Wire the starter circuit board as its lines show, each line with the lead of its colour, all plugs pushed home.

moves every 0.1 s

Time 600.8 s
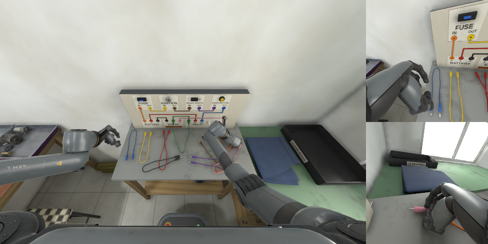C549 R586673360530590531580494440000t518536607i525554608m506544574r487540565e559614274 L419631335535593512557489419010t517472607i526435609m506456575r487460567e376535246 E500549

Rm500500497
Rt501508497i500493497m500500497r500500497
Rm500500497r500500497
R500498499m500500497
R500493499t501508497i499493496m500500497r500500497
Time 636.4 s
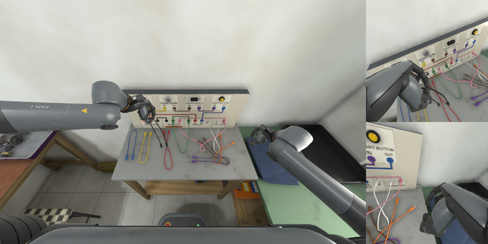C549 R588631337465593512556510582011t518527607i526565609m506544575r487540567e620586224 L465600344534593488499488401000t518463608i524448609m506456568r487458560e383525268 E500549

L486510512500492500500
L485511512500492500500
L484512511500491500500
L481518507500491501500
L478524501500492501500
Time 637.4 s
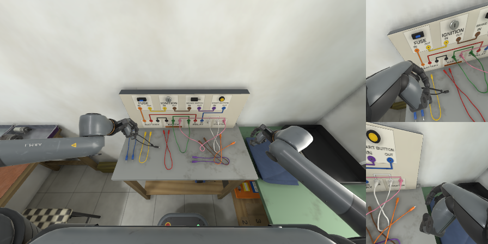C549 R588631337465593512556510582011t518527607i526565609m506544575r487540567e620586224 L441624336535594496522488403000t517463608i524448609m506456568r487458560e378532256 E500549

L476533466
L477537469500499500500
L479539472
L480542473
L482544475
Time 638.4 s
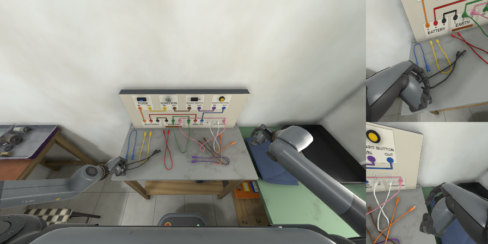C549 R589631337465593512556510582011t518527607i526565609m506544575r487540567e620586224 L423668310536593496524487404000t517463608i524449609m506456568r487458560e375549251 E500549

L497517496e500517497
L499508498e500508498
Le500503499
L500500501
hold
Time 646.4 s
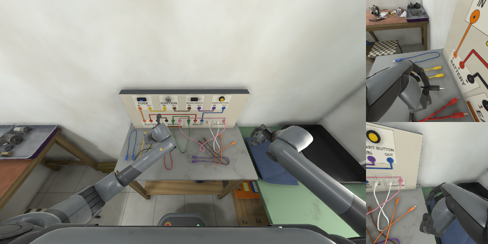C549 R588631337465593512556510582011t518527607i526565609m506544575r487540567e620586224 L458656361515582555594470519000t516463607i524447608m506455563r486458556e427615265 E500549

L504506531503486497500e538500517
L502507524503493499500e521495517
L500506517502498500500
L499504508
hold
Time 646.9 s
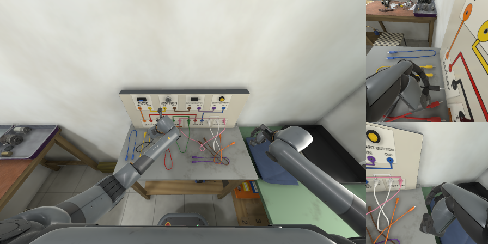C549 R588631337465593512556510582011t518527607i526565609m506544575r487540567e620586224 L458659372510580559589467530000t516463607i524447608m506455563r486458556e439614272 E500549

hold
hold
L500498506498496497500
L499496512496492494500
L500495511496492495500
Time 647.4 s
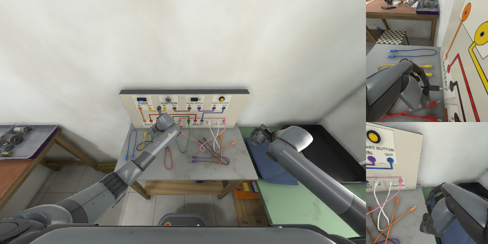C549 R588631337465593512556510582011t518527607i526565609m506544575r487540567e620586224 L458659375510581558586464536000t516463607i524447608m506455563r486458556e441613275 E500549

L501497507497494497500
L501498504
L499498503
L498497502
L499496502
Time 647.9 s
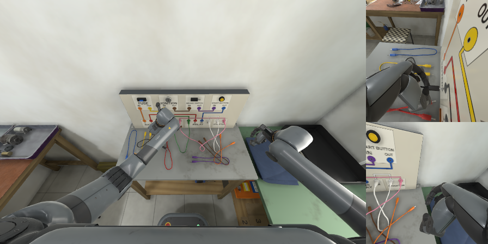C549 R588631337465593512556510582011t518527607i526565609m506544575r487540567e620586224 L458657378509582556583462542000t516463607i524447608m506455563r486458556e443611279 E500549

L499495503
L500493504
L500492505
L500492505
L500495505
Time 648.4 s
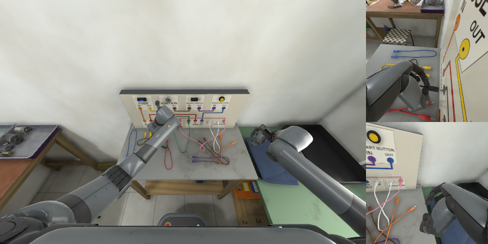C549 R588631337465593512556510582011t518527607i526565609m506544575r487540567e620586224 L458654378509583556583462542000t515462606i525446608m506455563r486458556e443610280 E500549

hold
hold
hold
L501500501
L501500496
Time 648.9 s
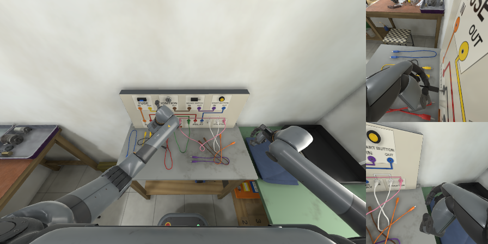C549 R588631337465593512556510582011t518527607i526565609m506544575r487540567e620586224 L458654378509582556583462542000t515462606i525447608m506455563r486458556e443610279 E500549

L501505489
L502510484
L502509488
L501506494501500499500
hold
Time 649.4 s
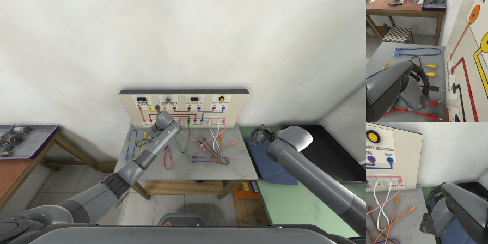C549 R588631337465593512556510582011t518527607i526565609m506544575r487540567e620586224 L459658372510582557583461541000t515462606i525447608m506455563r486458556e442613274 E500549

hold
hold
hold
hold
hold
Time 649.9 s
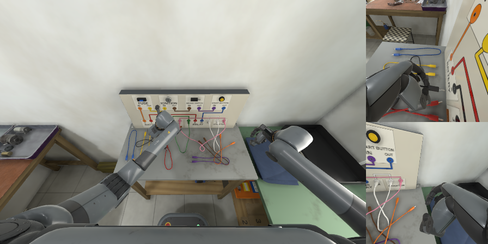C549 R588631337465593512556510582011t518527607i526565609m506544575r487540567e620586224 L458658372510582557583461541000t515462606i525447608m506455563r486458556e442614274 E500549

L500501507500497498500
L500501512500494496500
L500501511500495497500e503494511
L500501508501496498500
L499499506
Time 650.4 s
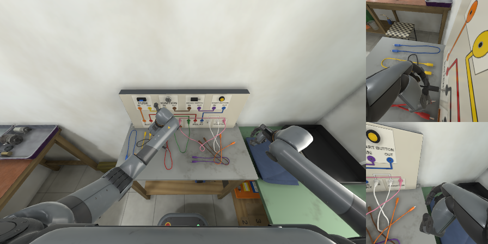C549 R588631337465593512556510582011t518527607i526565609m506544575r487540567e620586224 L458658377509581558577457547000t515462606i525447608m506455563r486458556e444611278 E500549

L499498503
L499497502
L500496503
L500495504
L499494505
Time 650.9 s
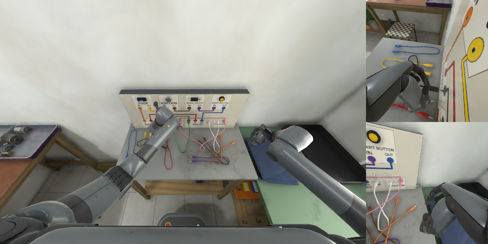C549 R588631337465593512556510582011t518527607i526565609m506544575r487540567e620586224 L458656378509581558577457547000t515461606i525447608m506455563r486458556e444610279 E500549

L499493506
L500493507
hold
hold
hold
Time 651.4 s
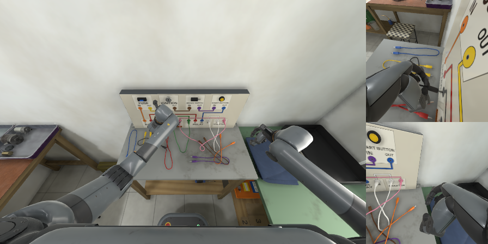C549 R588631338465593512556510582011t518527607i526565609m506544575r487540567e620586225 L457654379509581558577457548000t514460605i525446608m506455563r486458556e444610280 E500549

L501500501
L501500496
L502504489
L502507483t503495498i499508496
L502507487500500499500
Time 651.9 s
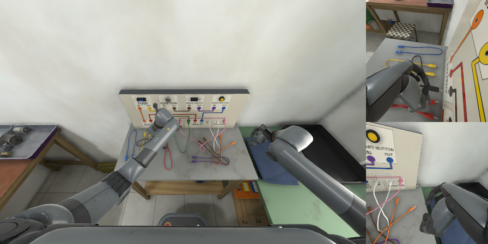C549 R588631337465593512556510582011t518527607i526565609m506544575r487540567e620586224 L458656373509581558577457547000t515462606i524447609m506455563r486458556e443613275 E500549

L501505494t503494498
Li499508495
hold
Lt503493497i499509495
hold
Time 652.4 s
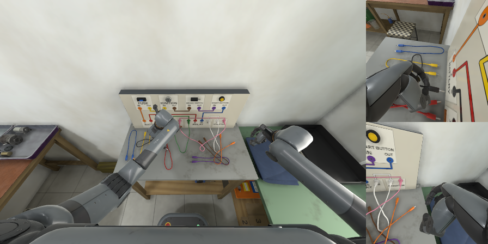C549 R588631337465593512556510582011t518527607i526565609m506544575r487540567e620586224 L458657372510581558577457547000t515462606i524447609m506455563r486458556e443614274 E500549

hold
Lt504492497
L500501503504499500500
L500503508510497499500
L500503510513496498500
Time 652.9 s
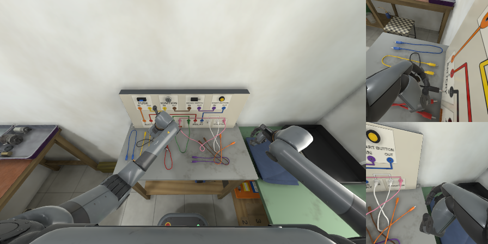C549 R588631337465593512556510582011t518527607i526565609m506544575r487540567e620586224 L458658375509575566575451545000t515462607i524447609m506455563r486458556e443614273 E500549

L500502508511497499500e508504492
L499501506506498500500e512503493
L500500504
L500498503501500500500
L499496503
